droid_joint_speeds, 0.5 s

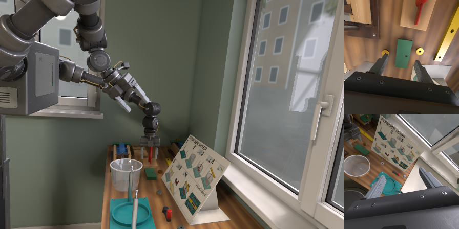R joints 133 24 -122 140 -59 -28 -38, 511 -157 463, 69 16 -70, 65 -58 50, 90. L joints 75 19 -101 57 -68 -5 38, 616 231 106, 4 0 -100, 100 -2 4, 70. Torso joints 871. Base. Camera 488 -1034 580, 18 97 -16, 98 -17 10

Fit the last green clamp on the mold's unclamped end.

[0.00, 0.00, 0.00, 0.00, 0.00, 0.00, -0.01, 0.18, -0.11, -0.28, -0.07, -0.59, 0.06, 0.20, -0.10, 0.36, 0.000, 0.000, 0.000, 0.000]
